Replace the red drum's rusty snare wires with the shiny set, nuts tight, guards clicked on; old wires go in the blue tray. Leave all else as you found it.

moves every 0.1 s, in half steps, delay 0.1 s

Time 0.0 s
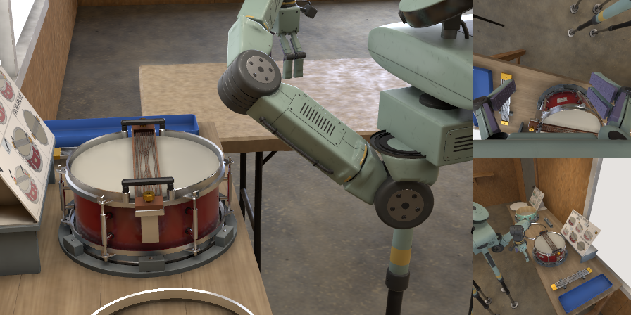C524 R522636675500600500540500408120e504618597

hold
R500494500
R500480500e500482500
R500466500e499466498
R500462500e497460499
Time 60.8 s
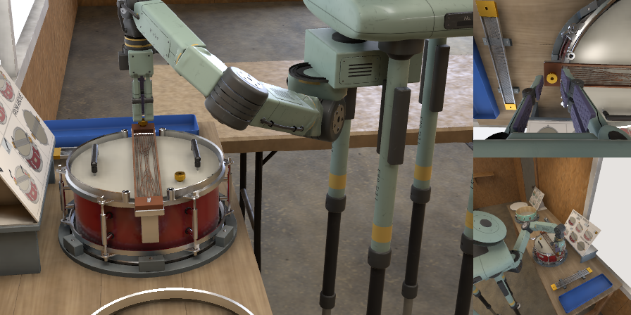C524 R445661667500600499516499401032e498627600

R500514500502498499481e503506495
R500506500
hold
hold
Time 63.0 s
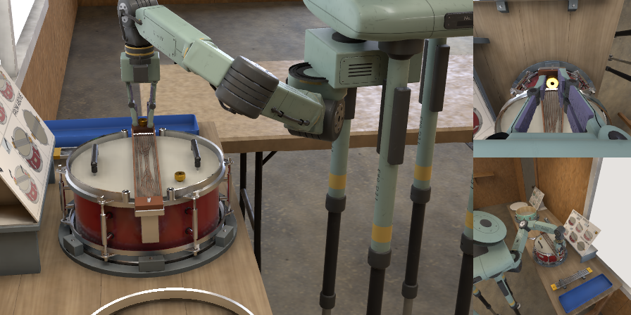C524 R445663667500600500595500531020e503621600

R502500499500394500500e500502500
R502500499500394500500e504494501
R502500499500394500500e502498499
R502500499500392500500e497504499
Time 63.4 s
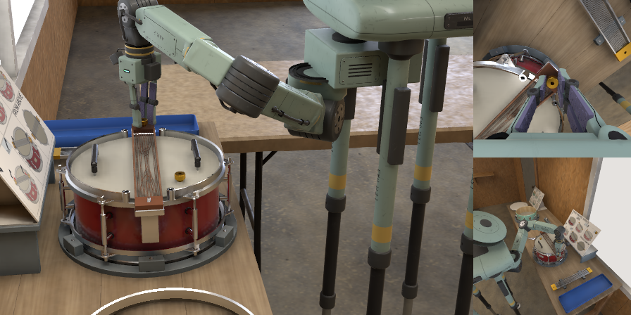C524 R445663667499600500533500594020e503621600

R502500499499396498500e501498502
R502500499499396498500e500500500
R503500501500396500500e502496499
R503500501500394500500e502496499
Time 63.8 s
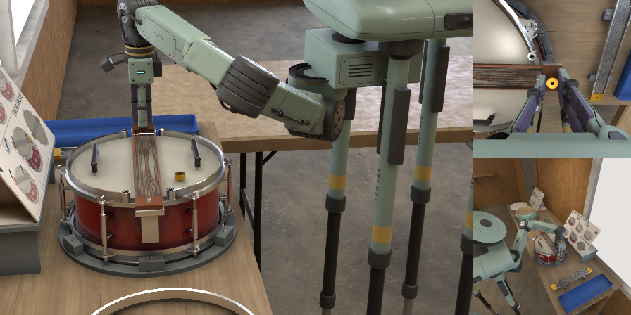C524 R445663667500600500456500590020e503620600

R503500501502396499500e497506499
R503500501502396499500e500502500
R501500502500396500500e500500500
R501500502500396500500e495508497
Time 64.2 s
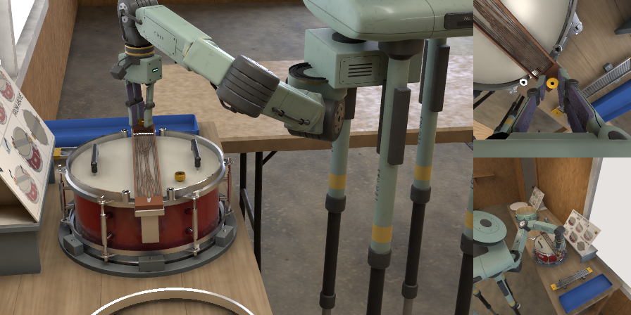C524 R445663667500600500409500541020e503620600

R501500502500394500500e504494501
R501500502502402499510
R501500502502440499507
R500500500500480500500
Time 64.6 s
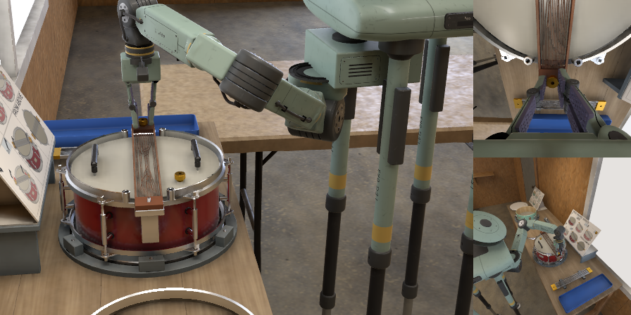C524 R445663667500600500403500476026e505617601

hold
R499500498500508500500
R500500500500546500500
R500500500500586500500
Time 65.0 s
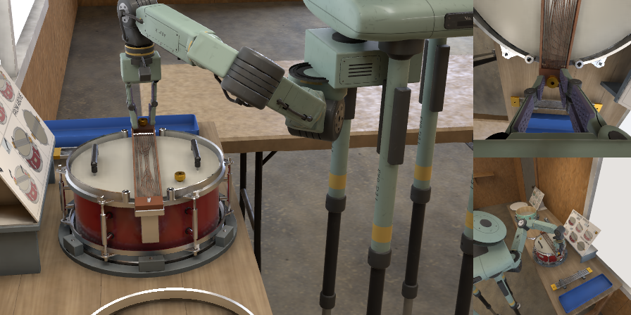C524 R445662667500600500401500489027e504618601

R500502500500604500500e466556488
R500502500500606500500
R500500500500604500500
R500500500498606501500e489516499
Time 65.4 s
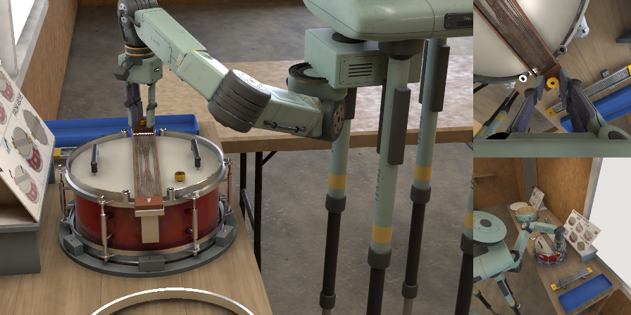C524 R445663667500600500423500563027e498630599

R500500500498608501500e504490501
R500500500500608500500e503494501
R500500500500606500500e500500500
R500500500500606500500e502498499
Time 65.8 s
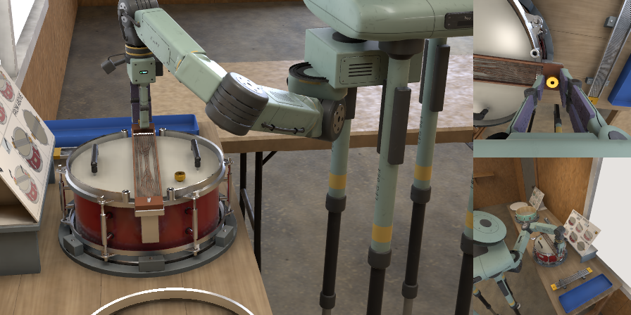C524 R445663667500600500493500600027e498629599

R500500500500608500500e498502501
R500500500500608500500e500500500
R500500500500606500500e498502501
R500500500500608500500e500500500
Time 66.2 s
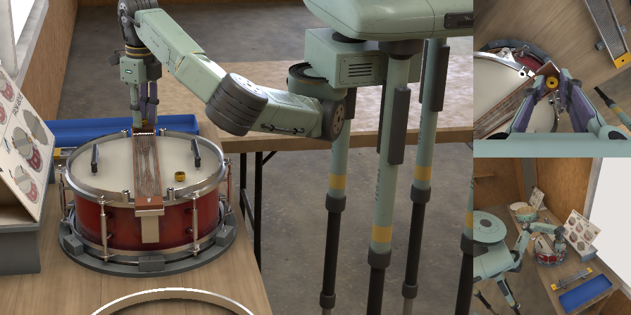C524 R445663667500600500568500573027e498629599

R500500500500606500500e502498499
R500500500500606500500e498504501
R500500500500608500500e500500500
R500500500500608500500e498502501
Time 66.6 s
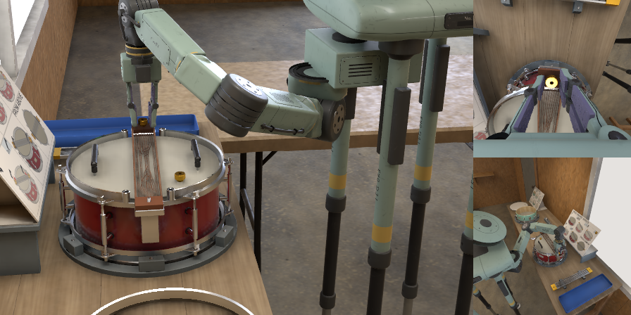C524 R445663667500600500600500500027e498630599

R500500500500606500500e498500501
R500500500500608500500e501498502
R500500500500604500500e498502501
R500500500500608500500e500500500
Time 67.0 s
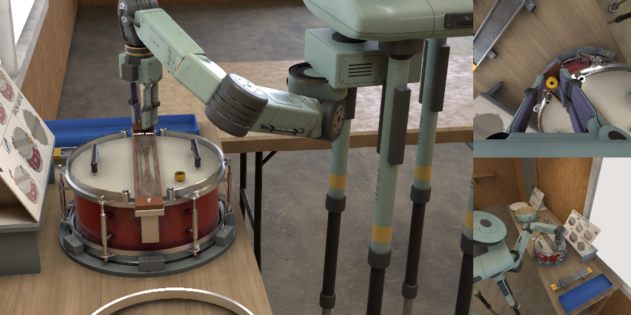C524 R445663667500600500561500421027e498630599

R500500500500608500500e504492501
R500500500500604500500e500500500
R500500500500604500500e501496502
R500500500500608500500e494508500
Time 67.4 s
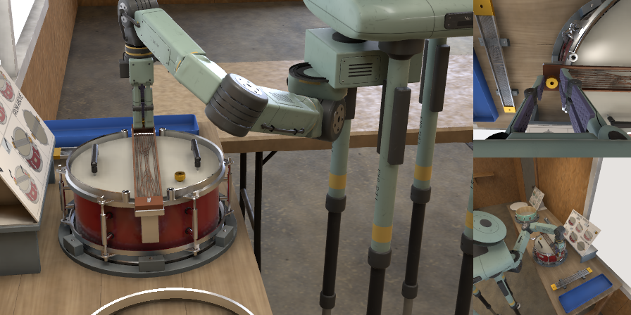C524 R445663667500600500485500401027e498629599

R500500500498606501500e485522501
R500502500500600500500e494510500
R500500500500562500500
R500498500500522500500
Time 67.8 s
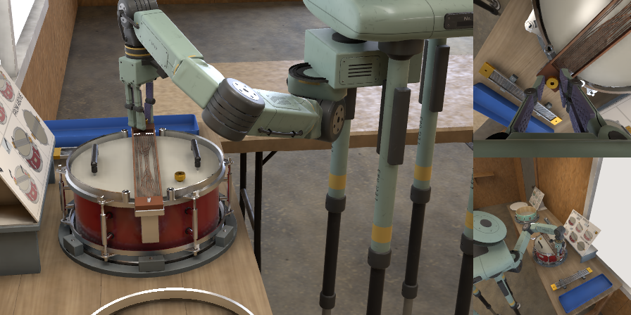C524 R445663667500600500434500424027e497632599

hold
R500500500500498500485
R500500500
hold
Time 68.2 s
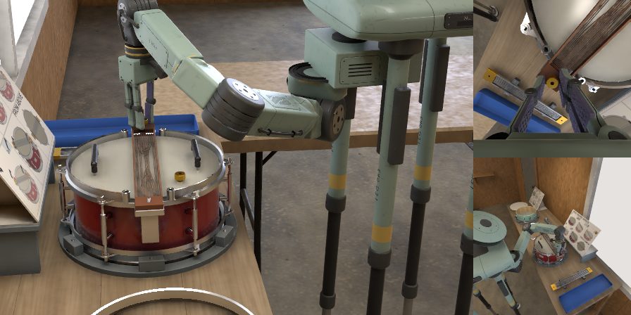C524 R445663667500600500433500425021e496632599

hold
hold
hold
hold
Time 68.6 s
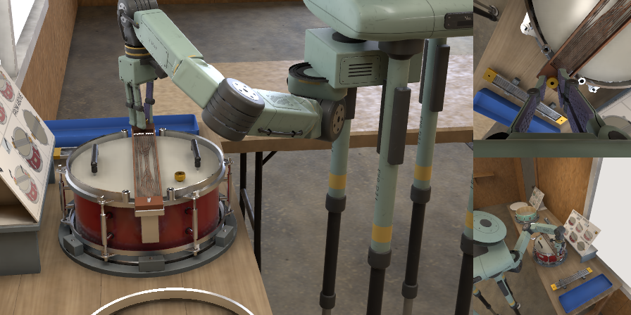C524 R445663667500600500434500425020e496632599

hold
R500500500498456501500
R500500500498410501500e528454503
R500500500500396500500
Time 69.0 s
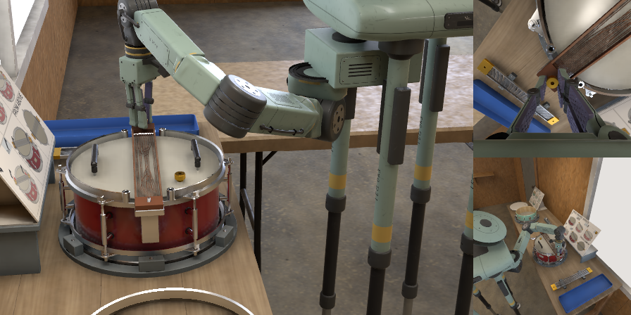C524 R445663667500600500462500407019e499627599

R500500500500396500500
R500500500500394500500e518472504
R500500500500392500500e504494501
R500500500500392500500e503496501
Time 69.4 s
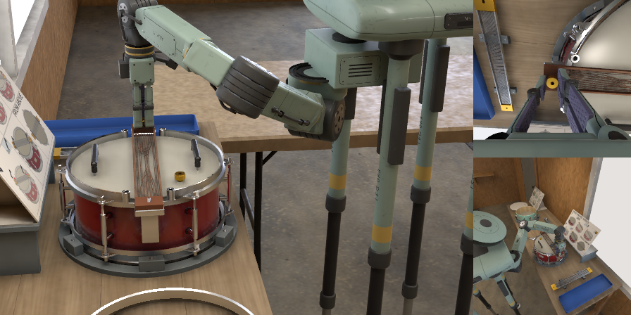C524 R445663667500600500542500409019e503621600

R502500499500396500500e500500500
R502500499500394500500e495508497
R502500499500394500500e500498500
R502500499500394500500e501498502
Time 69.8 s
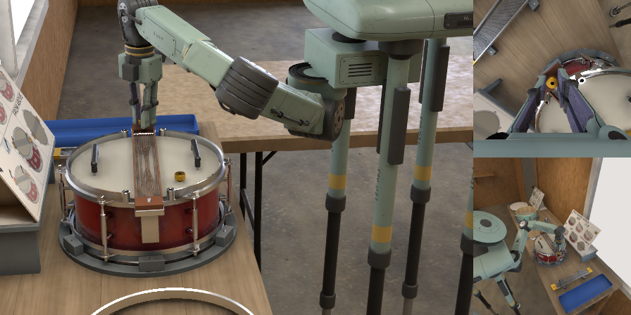C524 R445663667500600500597500477019e503621600

R502500499500392500500e497506499
R502500499500394500500e502498499
R502500499500396500500e502498499
R502500499500394500500e497506499
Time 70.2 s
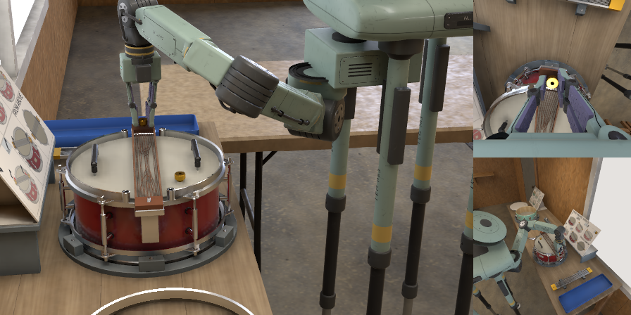C524 R445663667500600500584500554019e503621600

R502500499500394500500e502500499
R502500499500392500500e500500500
R502500499500394500500e504496499
R502502499500392500500e504498499
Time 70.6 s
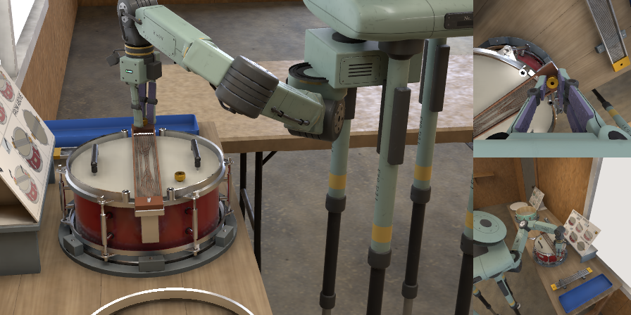C524 R445663667500600500518500598019e503621600

R503502501500394500500e497506499
R503502501500394500500e500502500
R503502501500392500500e502498499
R502502499502394499500e497508497
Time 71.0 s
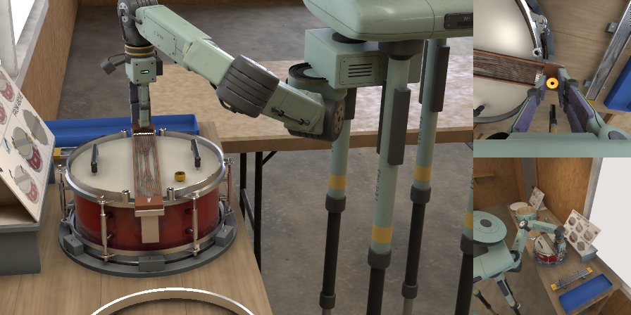C524 R445662667500600500449500586019e503620600

R500502500502394499500e499502498
R501502502500392500500e500500500
R501502502500394500500e496508499
R500502500500392500500e505492503
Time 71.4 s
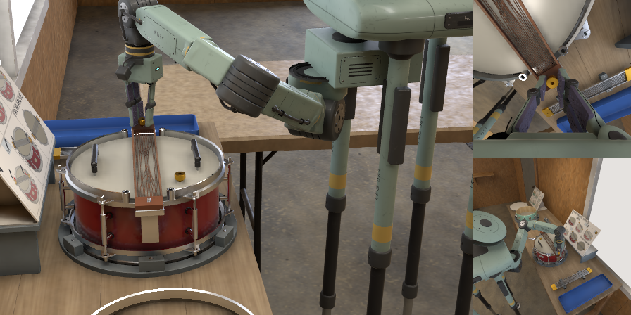C524 R445662667500600500401500512019e503621600

R500502500500400500510
R500502500500438500507
hold
hold
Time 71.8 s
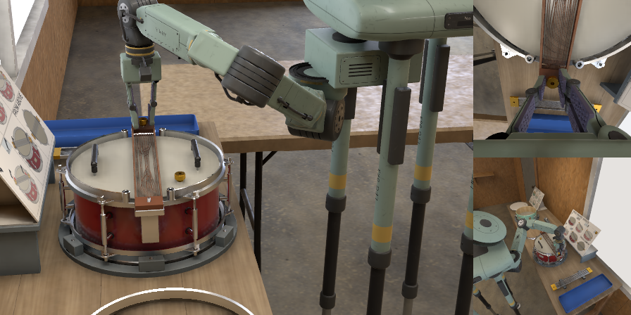C524 R445663667500600500403500474026e506616602

R500498500500508500500
R500498500500546500500
R500500500500586500500e472548486
R500502500500604500500
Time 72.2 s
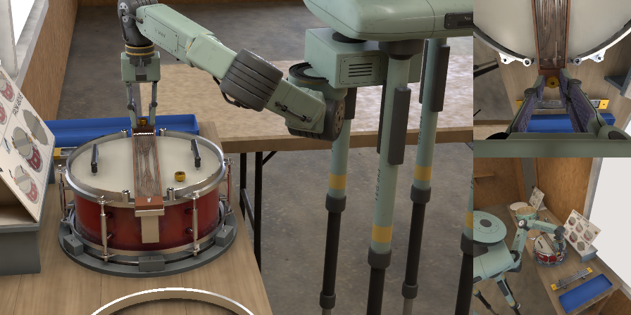C524 R445662667500600500400500508026e503621600

R500502500500606500500
R500500500500608500500
R498500501500606500500e485520501
R500500500500606500500e499498503
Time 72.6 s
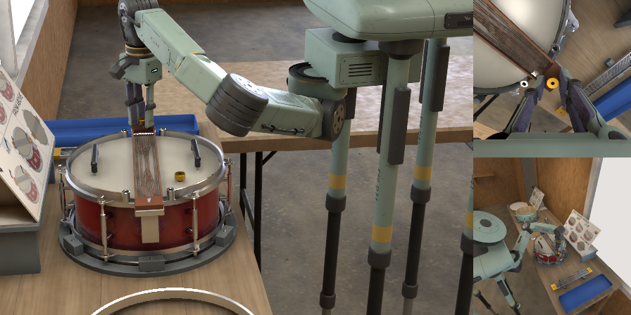C524 R445663667500600500446500584026e498630599

R502500499498606501500e503494501
R500500500500606500500e503494501
R500500500500608500500e503494501
R500500500500608500500e498502501
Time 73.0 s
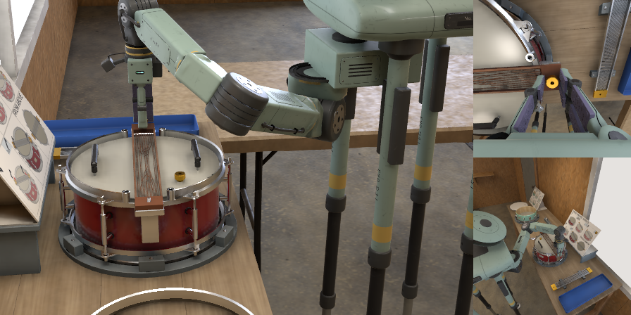C524 R445663667500600500514500599026e498629599

R500500500500606500500e500500500
R500500500500608500500e498502501
R500500500500608500500e498502501
R500500500500606500500e500500500
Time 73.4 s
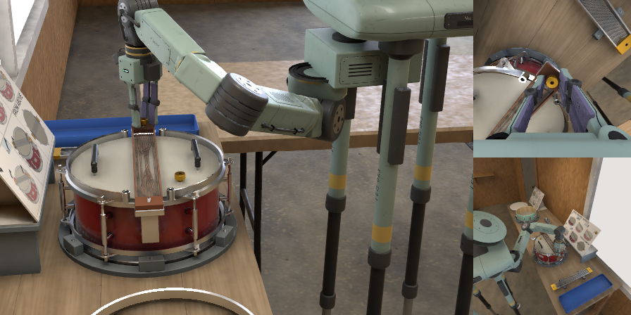C524 R445663667500600500587500550026e498629599

R500500500500604500500e498502501
R500500500500608500500e500500500
R500500500500606500500e498502501
R500500500500608500500e500500500
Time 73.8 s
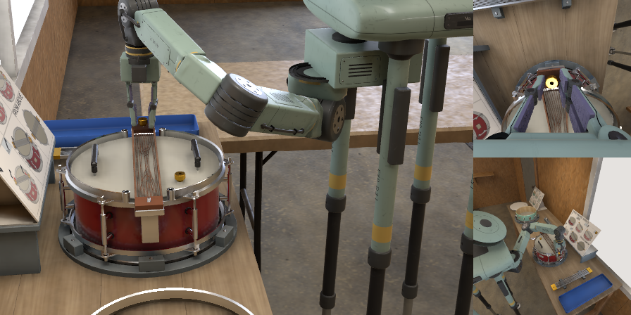C524 R445663667500600500598500480026e498630599

R500500500500606500500e502498499
R500500500500606500500e499504498
R500500500500606500500e500500500
R500500500500608500500e498502501
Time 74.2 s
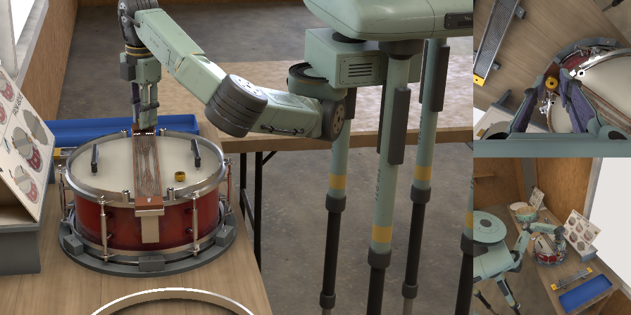C524 R445663667500600500553500415026e498630599

R500500500500606500500e500500500
R500502500500606500500e505490503
R500500500498608501500e496502501
R500498500500608500500e485520501
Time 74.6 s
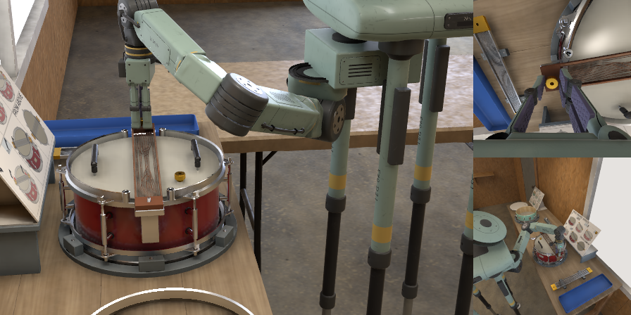C524 R445663667500600500475500403026e497630599

R500500500500598500500e494510500
R500502500500564500500
hold
hold
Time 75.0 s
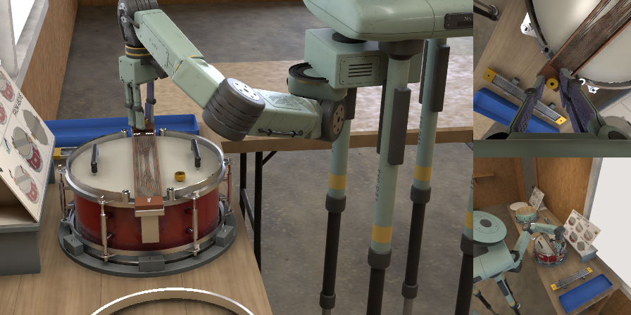C524 R445663667500600500433500426026e496632599

R498500501500500500486
hold
R500500500
hold
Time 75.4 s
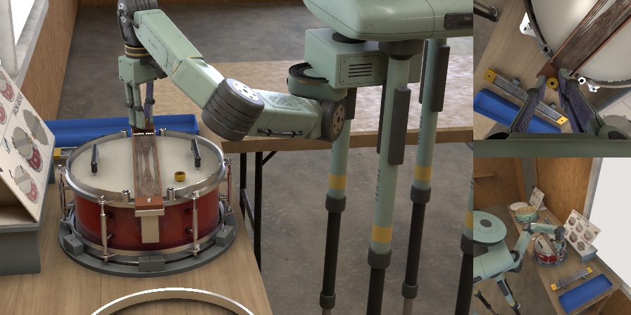C524 R445663667500600500433500426020e496632599

hold
R500500500500500500492
hold
hold
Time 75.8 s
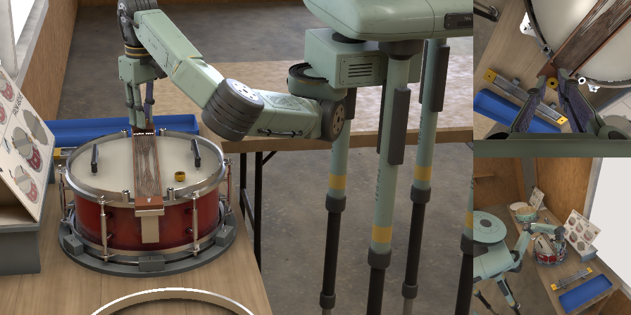C524 R445663667500600500433500426019e496632599

R502500499500454500500e517472501
R502500499500408500500
R502500499500396500500
R502500499500394500500
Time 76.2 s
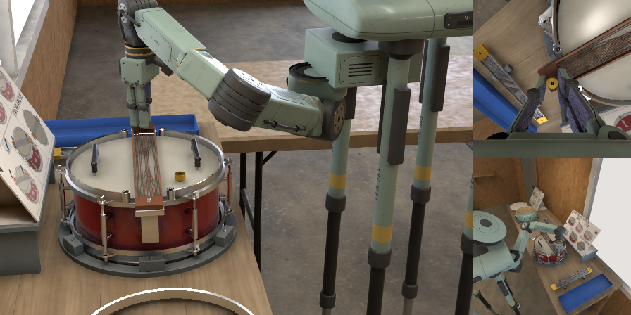C524 R445663667500600500491500400019e501625599

R502500499500394500500e515474506
R502500499500392500500e503494503
R502500499499394498500e503492503
R502500499499394498500e501496502
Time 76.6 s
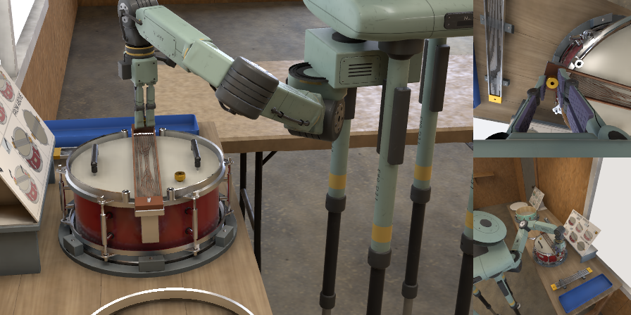C524 R445663667500600500566500425019e503621600

R502500499500392500500e497506499
R502500499500392500500e501498502
R502500499500394500500e500498500
R502500499500394500500e495508497
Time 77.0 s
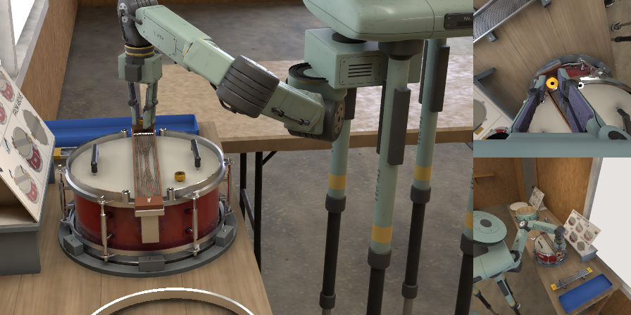C524 R445663667500600500599500486019e503621600

R502500499500392500500e502498499
R502500499500392500500e503498501
R502500499500392500500e497506499
R502500499500392500500e502500499
